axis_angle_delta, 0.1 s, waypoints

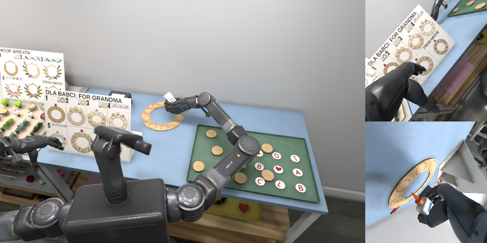R 691 -208 81, 87 42 -25, -49 80 -35, 38, tips 16 19 124, 21 71 125, 4 71 125, -13 71 122, -28 68 109. L 340 309 146, 3 -3 -100, -79 61 -4, 96, tips 15 12 123, 21 -106 124, 4 -106 125, -13 -107 122, -28 -104 102. Base. Camera -246 -168 880, 70 -7 -71, -11 -99 -1

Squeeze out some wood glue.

right position: 0.0 0.0 0.1; gripper: 2.3; thumb: 0.0 1.1 -0.2; index: 0.0 -0.6 -0.1; middle: 0.0 -0.2 -0.1; ring: 0.0 -0.1 0.0; little: 0.0 0.0 0.0
left position: 0.0 0.0 0.0; rotation: -0.65 -0.70 0.29 0.2
base: 0.1 -0.1 0.0
